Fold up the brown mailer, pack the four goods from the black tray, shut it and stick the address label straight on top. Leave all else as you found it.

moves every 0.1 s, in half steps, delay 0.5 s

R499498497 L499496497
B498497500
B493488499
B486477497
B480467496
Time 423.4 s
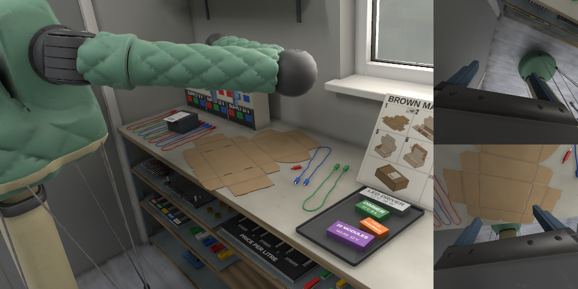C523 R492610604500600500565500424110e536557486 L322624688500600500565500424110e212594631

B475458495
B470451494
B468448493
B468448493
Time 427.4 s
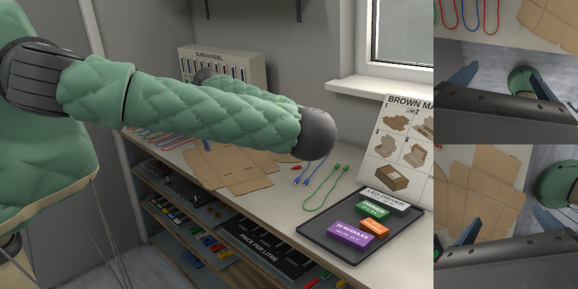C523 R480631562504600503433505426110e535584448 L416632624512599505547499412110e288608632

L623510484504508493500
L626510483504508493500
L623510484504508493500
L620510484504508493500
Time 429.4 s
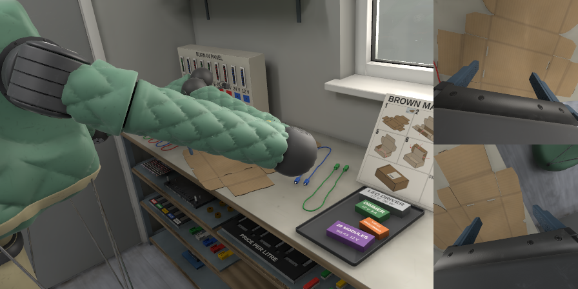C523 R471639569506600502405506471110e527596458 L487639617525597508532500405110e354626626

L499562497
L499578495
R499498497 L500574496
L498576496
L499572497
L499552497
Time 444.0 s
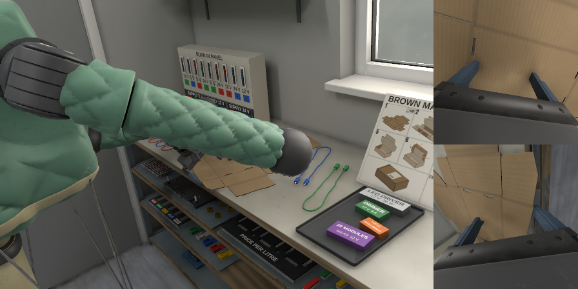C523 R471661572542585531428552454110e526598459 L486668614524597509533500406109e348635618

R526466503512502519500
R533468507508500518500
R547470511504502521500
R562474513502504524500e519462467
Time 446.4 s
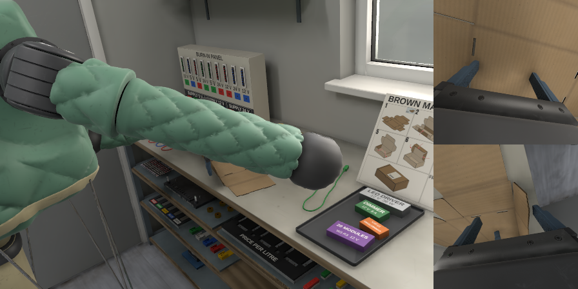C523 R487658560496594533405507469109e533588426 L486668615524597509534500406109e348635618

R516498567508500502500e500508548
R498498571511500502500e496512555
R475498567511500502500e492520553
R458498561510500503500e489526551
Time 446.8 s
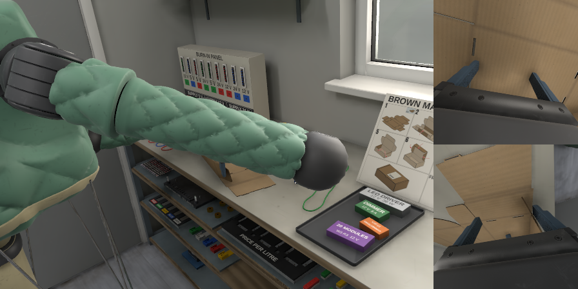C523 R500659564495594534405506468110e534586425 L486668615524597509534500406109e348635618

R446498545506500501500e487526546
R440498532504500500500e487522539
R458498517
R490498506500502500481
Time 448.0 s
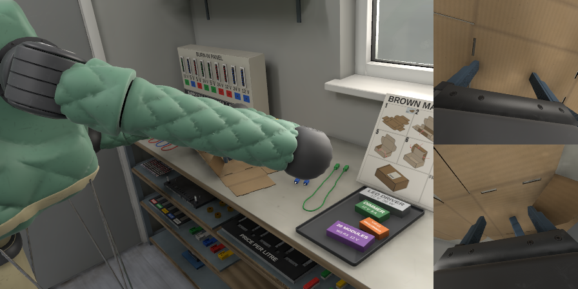C523 R503659587492591540405505469090e533589443 L486668615524597509534500406109e348634618

R546502429475502495500e513468486
R538510439473506491500
R529518450472510488500
R523518460472510488500
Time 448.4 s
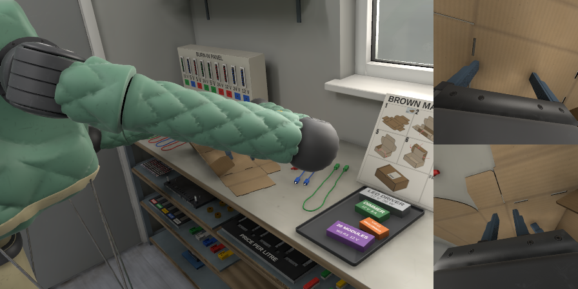C523 R519659577493596528405502469020e536583439 L486668615524597509534500406109e348634618

R512510479483506493500
R504502493492502498500
hold
hold
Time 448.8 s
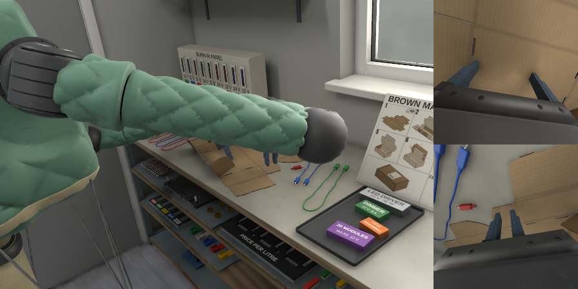C523 R528661563500600509404502472020e538577436 L486668615524597509534500406109e348634618

hold
hold
R497498501
hold
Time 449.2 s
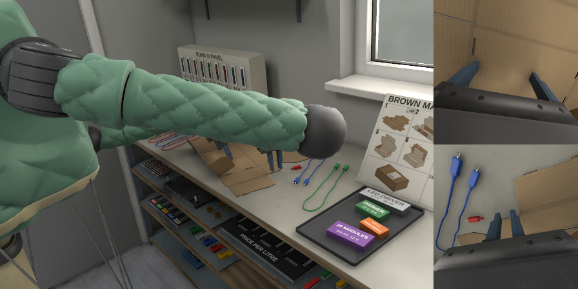C523 R530663560503600501403503475020e538576438 L486668615524597509534500406109e348634618

R497498501
R497498501
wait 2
R499518506 L500524500502502497500
R501534510 L500522500501502494500
R499530509 L499522502502502492500
R498512508 L497522501502502492500
R495502509 L500522500502502492500
R494500510 L500522500502502492500
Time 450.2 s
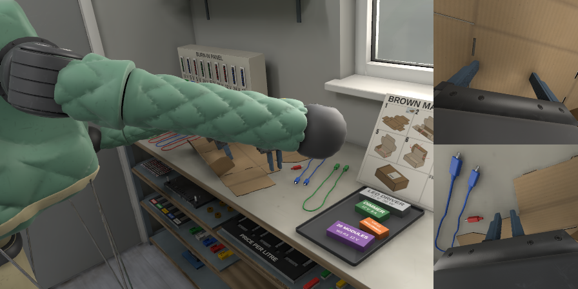C523 R530664561503600501403503475020e538577439 L486668615525596509533500406109e348634618

R495498509 L500522500502502492500
R498498508500500504500 L500522500502502492500
R496496507499500513500 L500522500502504492500
R496494507498500520500 L500522500501504494500
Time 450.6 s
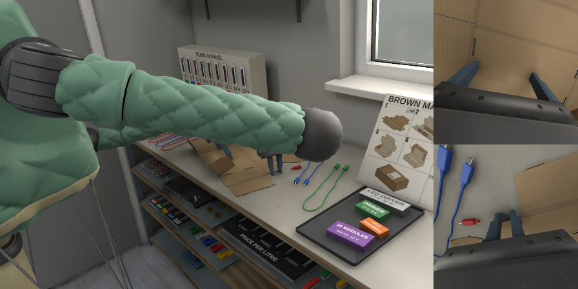C523 R530669563503600501403503475020e537579441 L486667615530595511533500406109e345635617

R496492507495500525500 L500522500501502494500
R495490509495502529500 L500522500501502494500
R495488509494502531500 L500522500502502497500
R495490509495500529500
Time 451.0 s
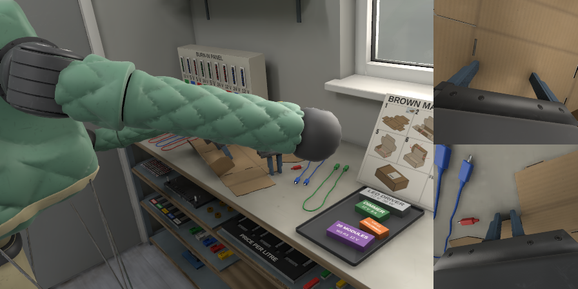C523 R530669563498600499403498474019e537580443 L486667615536592513533500406109e341636617

R495492509497492521500
R495492509500486507500
R495486509504484498500
R493482508505484491500
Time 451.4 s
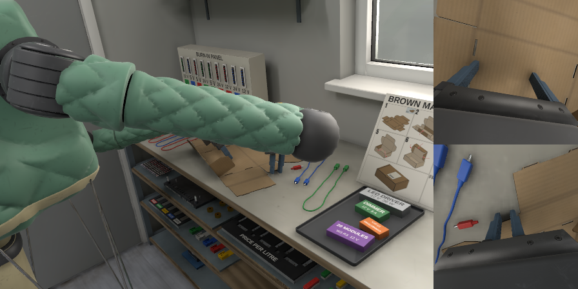C523 R530668563478597493406477475019e536581445 L486667615540591514534500406109e339636616

R493472512504488493500
R489466519
R485464526
R483464534
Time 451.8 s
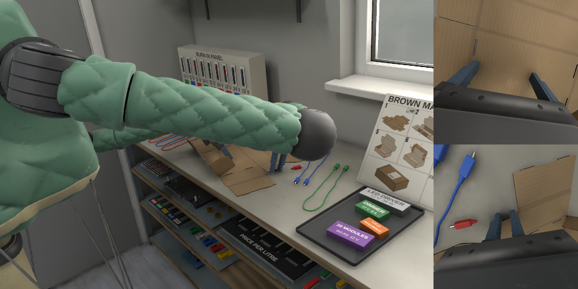C523 R530666564472595489410470468019e536581448 L486667615540591514534500406109e339636616

R478468545504500500500
R476470558505500499500
R472482567505498496500
R472492567504498493500
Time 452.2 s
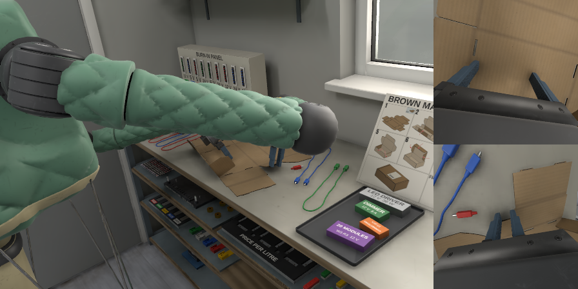C523 R529660565476596488411473464019e537578449 L486667615540591514534500406109e339636616

R475502562505500491500
R477514559505500491500
R480528551505500491500
R484536539505500491500
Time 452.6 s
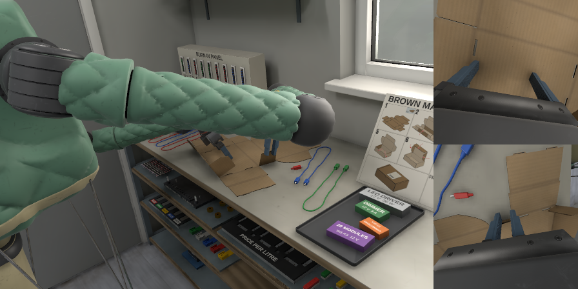C523 R525654576478597490410476463019e536576458 L486667615540590514534500406109e339637616

R491538527504500493500
R494534518503500495500
R496520507
hold
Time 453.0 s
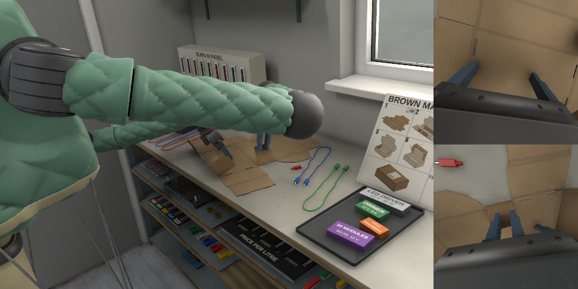C523 R521657589484598493409482462020e533578469 L486667615540591514534500406109e339637616

hold
hold
hold
hold
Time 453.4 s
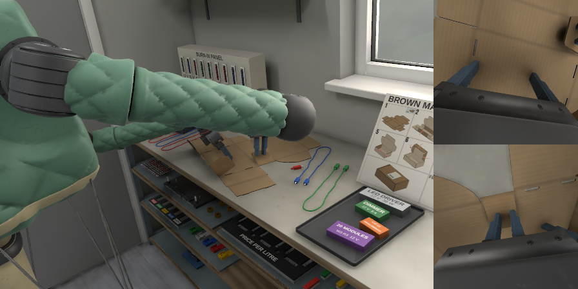C523 R519664593487599495408487462020e531581473 L486667615540590514533500406109e339637616

R501498498
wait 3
R500492496507504504540
R501484491512508507540
R502480489517508507540
R503480488517508507540
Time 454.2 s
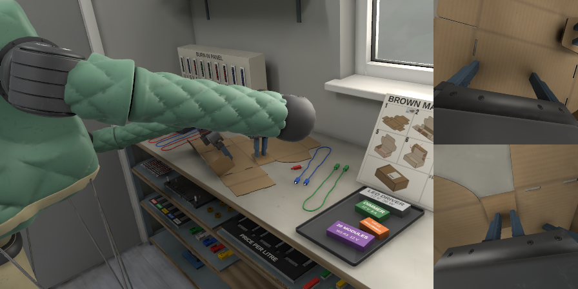C523 R519664593487599495408487462019e531581473 L486667615540590514533500406109e339637616

R508482475510506506540
R515484462503502502529
R517486455
R513488454
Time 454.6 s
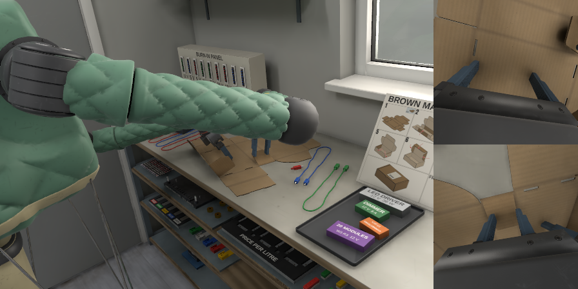C523 R520662592484599503407486465060e532582466 L486667615540590514533500406109e339637616

R496488467
R479488481
R468480488
R463470488e506488494
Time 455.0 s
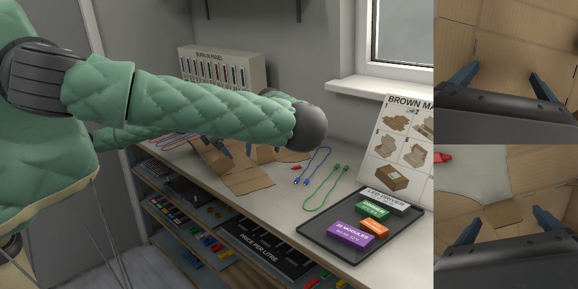C523 R522658585482598508407485466110e535581456 L486667615540590514533500406109e339637616

R452464486
R439464481
R431472479
R434486478
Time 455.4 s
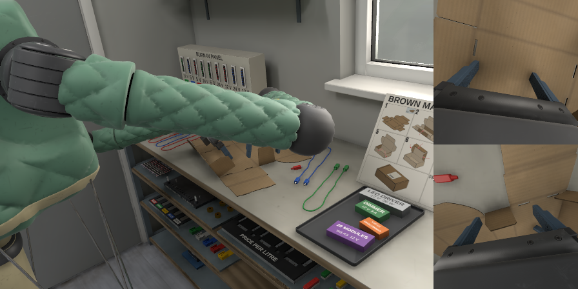C523 R520656579482598508407485466110e536580451 L486667615540590514533500406109e339637616

R439496481
R447502483
R459506487
R469510489501500503490
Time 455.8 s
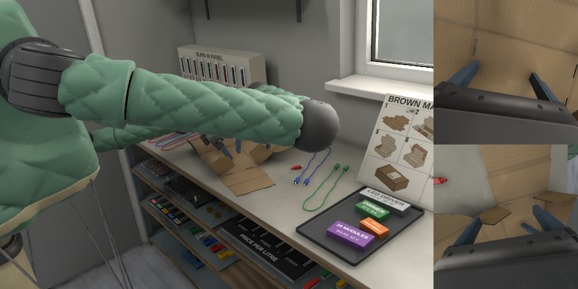C523 R509648576483598509407487467110e537577448 L486667615540591514533500406109e339637616

R482512492505500499500
R492514493508502493468
R499516502507502492500
R501516505503502495460
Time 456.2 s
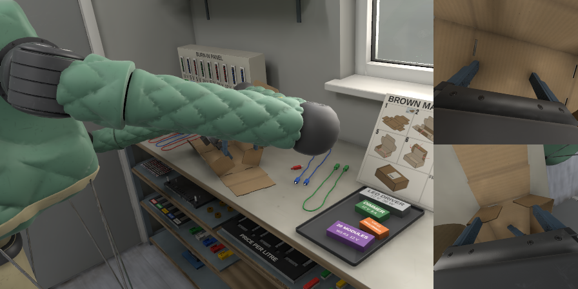C523 R499647573483598509407486466110e537578446 L486667615540590514533500406109e339637616

R501520510501502494460
R500524512500502493460
R497526512501500494460
R497524510501500494460
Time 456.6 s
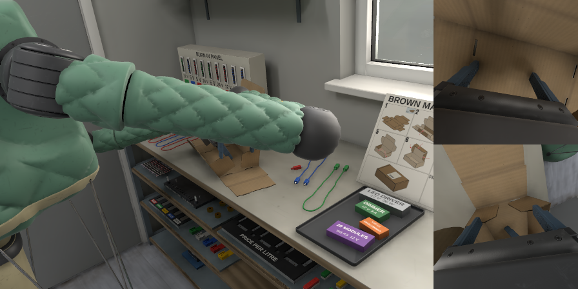C523 R497649572487598515406493467110e537580444 L486667615540590514533500406109e339637616

R496524507501502494469
R490526506
R487524502500498500500
R486522501
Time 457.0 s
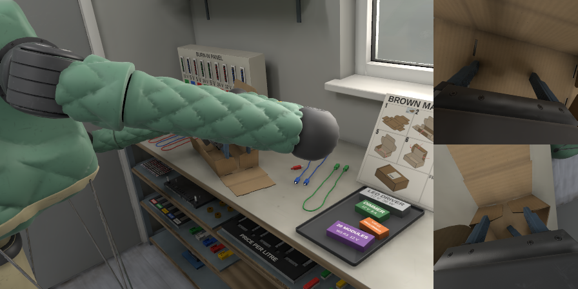C523 R498652574492598516405497468054e536581445 L486667615540591514533500406109e339637616

hold
hold
L501496505496504511500
L501472514492502521460
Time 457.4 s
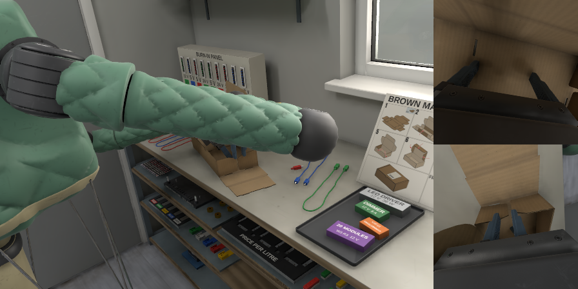C523 R499653575497598518405503469025e536581446 L486667615540591514533500406109e339637616

L493460528489500523460
L477460535485496526460
L462472554479488520460
L454478575473482514460
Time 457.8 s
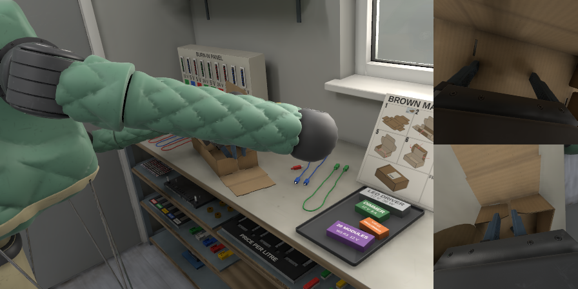C523 R499653575497598518405503469024e536581446 L486667615537592513533500406110e341636617

L449484584472480512460
L449486584473480510462
L442492580475476511500
L431498575479474513500
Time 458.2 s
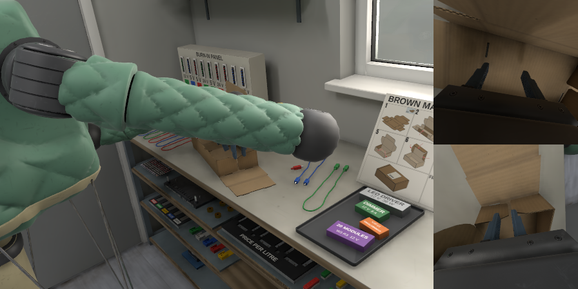C523 R499653575497598518405503469024e536581446 L482660623520598503537495407060e346631622

L424502567480474514500
L421504551481474512500
L412506520485472510500
L411506483489472507500
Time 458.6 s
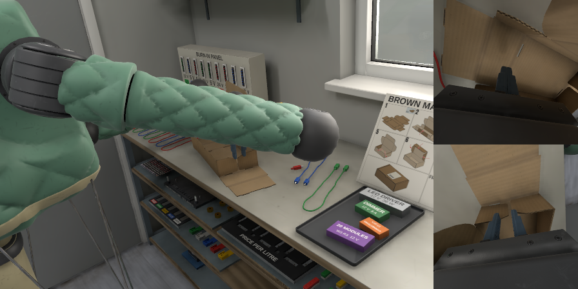C523 R499653575498598518405503469024e536581446 L471658641513598486552481417000e341628626

L439506453490474506500
L483502437488476505500e488520477
R492522498497498505500 L525502441490478506500e520504498
L553500452490478506500e547498507
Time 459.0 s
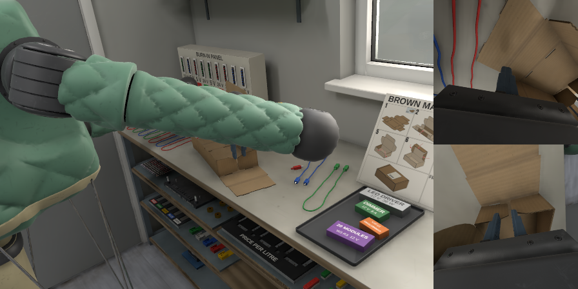C523 R499653575498598518405503469024e536581446 L454659651509596474569475432000e330627627

L574500464488480505500
L582502478488480505500
L578498478490478506500
L572496463490476506500
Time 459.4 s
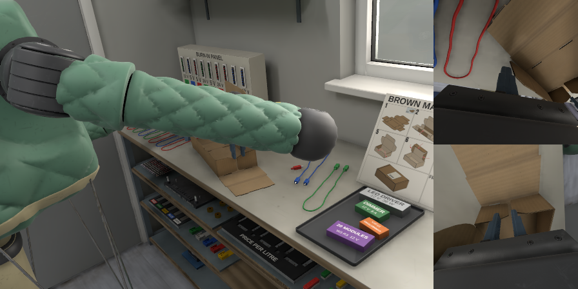C523 R498653575497598518405503469024e536581446 L448660641511595469582474449000e323630623

L557496445490478506500
L545496443490480506520
L537494492488482505500
L534492550488484505500
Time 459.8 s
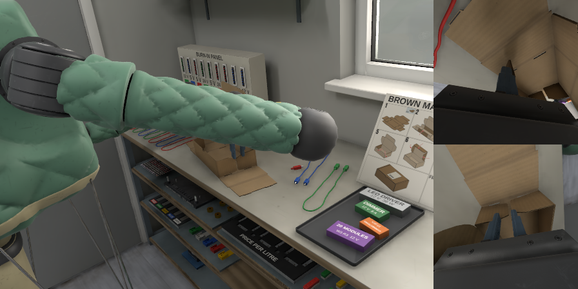C523 R498653576497598518405503469023e536581446 L464660635512592463590474465000e338632621

L524492581488484505500
L514494582488484505540
L499494585488484505540
L486496584488486505539
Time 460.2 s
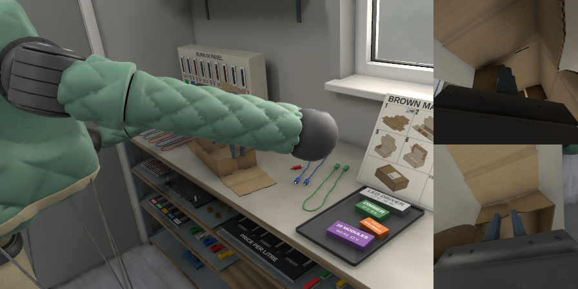C523 R498653576497598518405503469024e536581446 L475660627514589457595476481006e348636616

L477498586490486506500
L485496581490486506500
L516498560490486506500
L548498533493488505500
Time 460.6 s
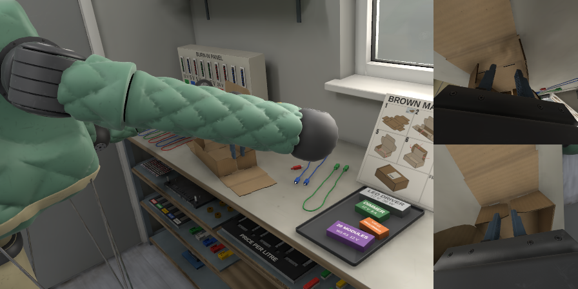C523 R498653576496598518405502469023e536581446 L479659645516586451598478495060e356631620

R495520497 L555498488497492505500
L540496451501494503500
L503498432502496501500
L468498435501496503500e456522493
